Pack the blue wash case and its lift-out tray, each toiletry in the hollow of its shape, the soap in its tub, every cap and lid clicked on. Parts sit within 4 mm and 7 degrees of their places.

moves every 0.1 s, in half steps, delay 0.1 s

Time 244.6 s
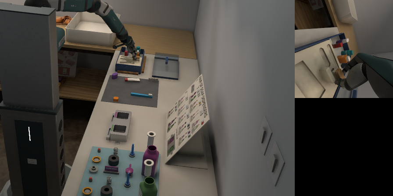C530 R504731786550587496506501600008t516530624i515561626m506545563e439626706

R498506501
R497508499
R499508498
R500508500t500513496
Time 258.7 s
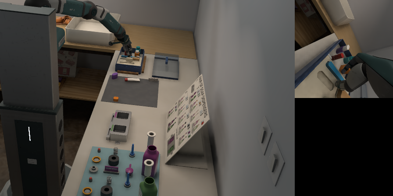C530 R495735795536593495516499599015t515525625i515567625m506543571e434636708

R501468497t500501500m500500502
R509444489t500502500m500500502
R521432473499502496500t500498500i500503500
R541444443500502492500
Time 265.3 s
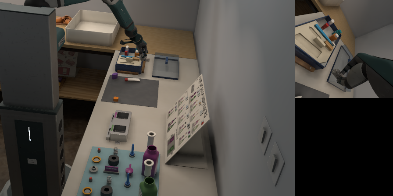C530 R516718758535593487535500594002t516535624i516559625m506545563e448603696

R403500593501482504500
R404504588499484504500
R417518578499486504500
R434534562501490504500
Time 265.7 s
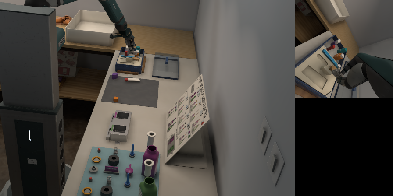C530 R496718778533594491522501597002t516535624i516559625m506545563e439603705

R457552538501494502500
R477558520
R492546507
R497528503
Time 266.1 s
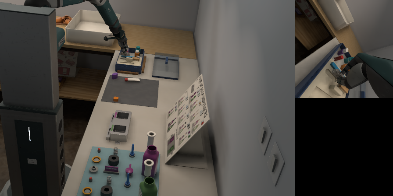C530 R486728787532595493517502599002t516535624i516559625m506545563e434613710

R498512501
hold
R500500500500500500500
hold
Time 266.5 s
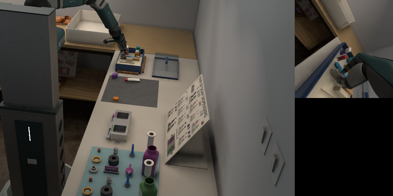C530 R486731787532595493517502599002t516535624i516559625m506545563e434617710

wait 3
R498502501502500499500
R498506501502502499500
R499508498503502501500
R500510500
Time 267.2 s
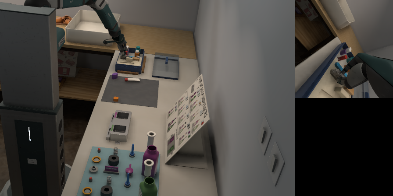C530 R486732787532595494517501598002t516535624i516559625m506545563e434618710

R500510500
R500510500
R500508500
hold
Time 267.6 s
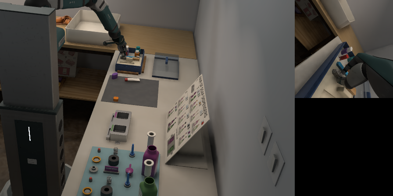C530 R486734787531595494518500598002t516535624i516559625m506545563e434620710

hold
Rt500508498i502492498
Rt500503499i501497499
Rt500499500i500501500
Rt500497500i499503500
Rt500495500i499505500
hold
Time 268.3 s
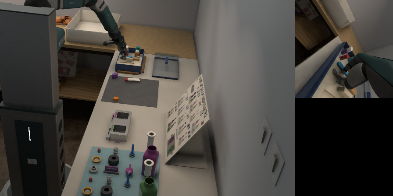C530 R486735787531595494518500598005t515533624i516561625m506545563e434620710

Rm500500502
Rt500498500m500499505
Ri500501500m500499504
Rm500499507
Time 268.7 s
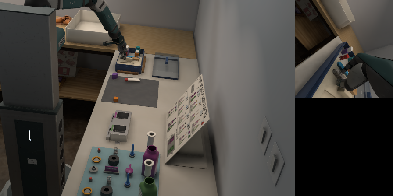C530 R486735787531595494518500598011t515529624i515565625m507544565e434620710

Rm500500504
Rm500501504
Rm500500502
R500498500m500500502
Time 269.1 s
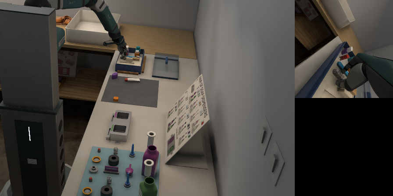C530 R486735787531595494518500598012t515528624i515566625m507544571e434620710

R500484500m500500502
R501468497m500500502
R502444485501498496500
R504432465501496491500t500493500i500506500
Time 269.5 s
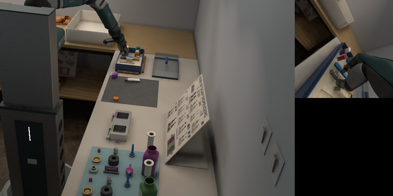C530 R486730787532595494518500598011t515528624i515566625m507543574e434617710

R509448428501492483500i500507500
R513476393500488473500t500494500
R517496373498486467500
R519508366497488463500
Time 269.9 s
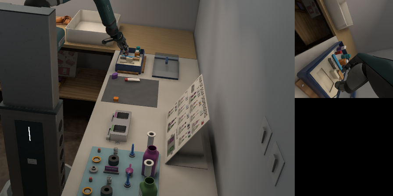C530 R488721770547588498510496599021t515522624i515572625m507543574e436599706

R519530366495490464500
R519554371493494464500
R518574388494496468500
R515582412494498475500
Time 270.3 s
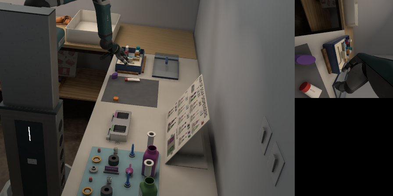C530 R492728743568573500503498600022t515521624i515573625m507543574e443599700

R511570446495500485500
R505550475498500492500
R501526491
R501512496
